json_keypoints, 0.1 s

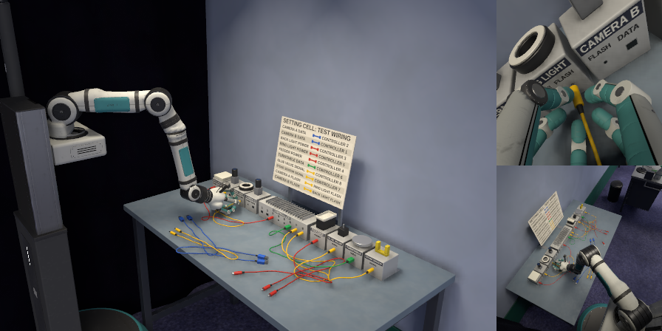R 680 -240 853, 89 0 -45, -45 0 -89, 30, tips 0 -23 147, 23 -7 146, 14 18 146, -14 18 146, -23 -7 147. Base. Camera -487 -1811 1748, 59 73 -34, 78 -63 0
{"arm": {"points": [573.1, -240.3, 907.4, 691.4, -240.3, 875.3, 668.8, -240.4, 830.7], "thumb": [0.0, -23.2, 146.9], "index": [22.5, -7.5, 146.3], "middle": [13.9, 18.1, 146.1], "ring": [-14.0, 18.0, 146.3], "little": [-22.5, -7.4, 146.9]}, "base": [0.0, 0.0, 0.000]}

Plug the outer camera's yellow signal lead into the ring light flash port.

{"arm": {"points": [572.9, -240.3, 907.0, 689.5, -240.3, 871.5, 670.1, -240.4, 833.5], "thumb": [0.0, -17.2, 146.9], "index": [18.5, -6.5, 147.2], "middle": [10.9, 15.1, 147.1], "ring": [-11.0, 15.0, 147.3], "little": [-16.5, -5.4, 146.9]}, "base": [0.2, 0.0, 0.000]}
